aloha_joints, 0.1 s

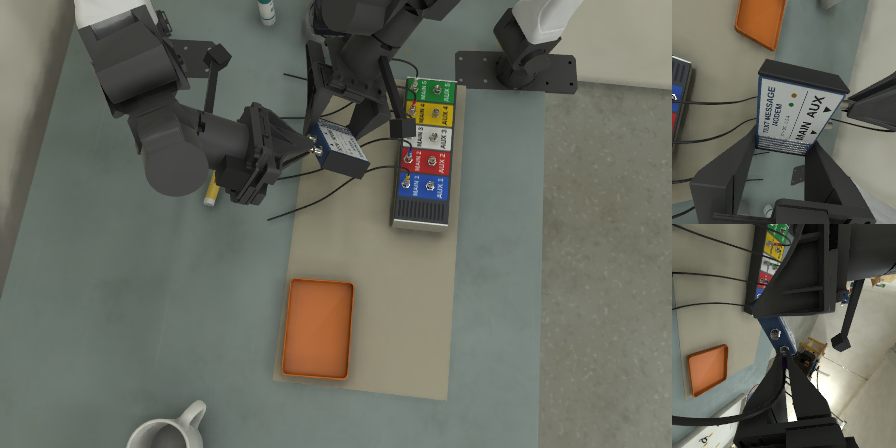R joints 27 0 98 46 43 19, 306 -23 226, 2 84 -55, -43 50 75, 8. L joints 66 -17 124 35 98 -111, 265 5 166, 38 -50 -78, -1 -85 53, 60. Camera 614 36 929, -29 -2 -96, -5 100 -1
[1.143, -0.295, 2.165, 0.608, 1.710, -1.945, 0.79, 0.472, 0.005, 1.702, 0.798, 0.745, 0.329, 0.10]

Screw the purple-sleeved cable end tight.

[1.143, -0.295, 2.165, 0.608, 1.710, -1.945, 0.66, 0.436, 0.008, 1.757, 0.772, 0.717, 0.727, 0.04]
